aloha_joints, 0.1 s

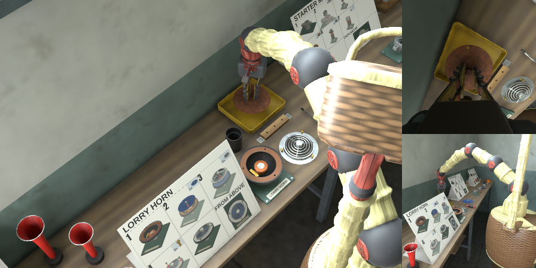R joints -1 55 3 68 0 54 38, 791 19 86, -1 0 -100, -60 -80 0, 17. Torso joints 258. Base. Camera -312 505 1552, 56 -14 -82, -34 -94 -7
[-0.023, 0.961, 0.055, 1.186, 0.004, 0.937, 0.664, 0.13, 0.258, 0.000, 0.000, 0.000]

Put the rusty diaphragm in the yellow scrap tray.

[-0.026, 0.976, 0.056, 1.173, -0.003, 0.928, 0.671, 0.00, 0.258, 0.000, 0.000, 0.000]
